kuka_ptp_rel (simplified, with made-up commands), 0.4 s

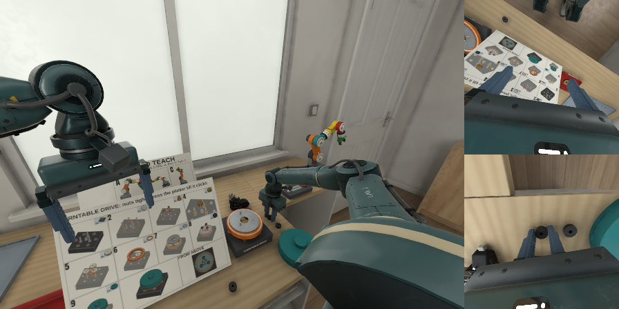R joints 73 74 -100 67 97 -64 -94, 415 -580 15, 0 0 -100, -100 7 0, 25. L joints 110 2 -82 78 -72 102 -100, 412 -65 356, 0 0 -100, 0 100 0, 110. Torso joints 392. Base. Camera 98 -62 575, 68 -62 -40, -67 -74 0

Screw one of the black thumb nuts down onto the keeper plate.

R: PTP_REL {A1 0.74, A2 0.63, A3 0.40, A4 0.81, A5 -0.49, A6 -1.04, A7 0.31}
R: GRIP(18.0)
L: PTP_REL {A1 0.01, A2 0.04, A3 0.01, A4 0.07, A5 0.01, A6 -0.01, A7 0.04}
